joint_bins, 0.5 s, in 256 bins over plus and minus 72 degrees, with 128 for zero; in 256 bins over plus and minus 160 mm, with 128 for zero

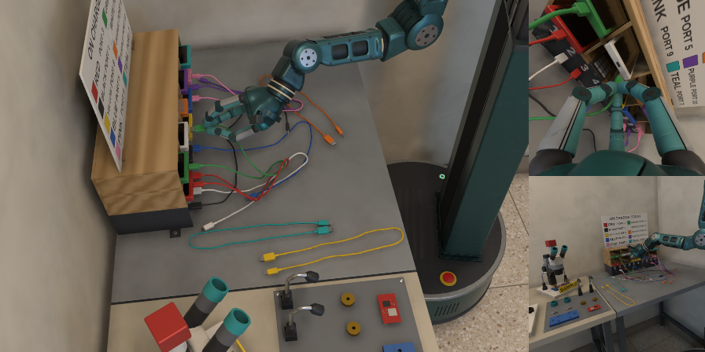R joints -28 1 97 30 -50 43, 535 249 152, 92 22 -34, 36 -80 47, 2, tips 0 -8 153, 8 5 153, -9 5 153. Torso joints 729. Base. Camera 245 1081 1058, 13 -61 -78, -99 -14 -6

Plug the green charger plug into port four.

128 128 127 129 129 127 0 128 128 128 128 128 128 128 128 128 127 128 128 128
